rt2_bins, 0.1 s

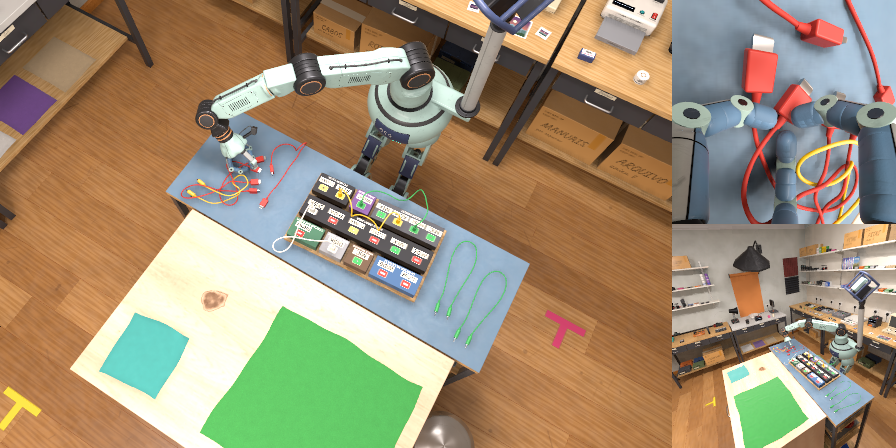R 482 -337 6, 3 56 -83, 90 35 27, 15, tips 0 -15 132, 13 7 133, -13 10 132. Base. Camera 1095 351 1626, -33 -18 -92, -52 85 2

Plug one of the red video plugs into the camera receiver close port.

0 128 128 128 128 128 128 238 128 129 128 130 129 128 128 128 128 128 128 128
